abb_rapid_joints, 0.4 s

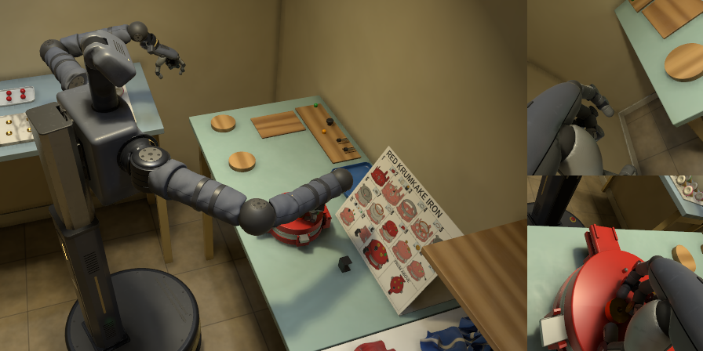R joints 86 67 -93 75 125 -95 -111, 464 -415 76, 1 1 -100, -46 89 0, 17, tips 17 24 107, 17 69 108, 6 43 74, -10 40 66, -22 40 59. L joints 125 94 -113 120 83 -66 18, 452 401 184, 0 0 -100, -98 18 0, 42, tips 15 -7 118, 15 -86 120, 7 -43 74, -10 -40 66, -21 -39 59. Torso joints 684. Base. Camera -355 -1297 1295, 45 60 -66, 82 -58 4
T_ROB_R: MoveAbsJ [85.7,67.2,-93.5,74.5,125.3,-95.2,-110.7], vmax, fine, tool0;
T_ROB_R: g_MoveTo 17.3;
T_ROB_R: Set_thumb [17.0,23.9,106.7];
T_ROB_R: Set_index [17.3,69.1,107.9];
T_ROB_R: Set_middle [6.0,43.3,74.3];
T_ROB_R: Set_ring [-9.8,40.2,66.0];
T_ROB_R: Set_little [-21.8,39.5,59.2];
T_ROB_L: MoveAbsJ [125.3,93.9,-113.4,120.1,83.0,-65.8,17.9], vmax, fine, tool0;
T_ROB_L: g_MoveTo 42.2;
T_ROB_L: Set_thumb [15.4,-7.4,118.4];
T_ROB_L: Set_index [15.4,-85.9,119.7];
T_ROB_L: Set_middle [6.7,-43.5,74.1];
T_ROB_L: Set_ring [-9.7,-40.2,65.6];
T_ROB_L: Set_little [-21.4,-39.3,59.2];
Set_torso [684.2];
Set_base [0.0,0.0,0.0];

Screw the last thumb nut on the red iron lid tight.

T_ROB_R: MoveAbsJ [86.2,57.3,-94.1,72.7,110.5,-113.8,-145.5], vmax, fine, tool0;
T_ROB_R: g_MoveTo 17.2;
T_ROB_R: Set_thumb [16.9,23.9,107.1];
T_ROB_R: Set_index [17.4,68.3,107.8];
T_ROB_R: Set_middle [5.7,43.8,73.5];
T_ROB_R: Set_ring [-9.8,40.2,65.8];
T_ROB_R: Set_little [-21.6,39.5,59.3];
T_ROB_L: MoveAbsJ [123.8,93.9,-112.2,120.2,82.9,-65.5,17.9], vmax, fine, tool0;
T_ROB_L: g_MoveTo 42.3;
T_ROB_L: Set_thumb [15.4,-7.4,118.3];
T_ROB_L: Set_middle [6.7,-43.5,74.2];
T_ROB_L: Set_ring [-9.7,-40.2,65.4];
T_ROB_L: Set_little [-21.2,-39.3,58.9];
Set_torso [686.2];
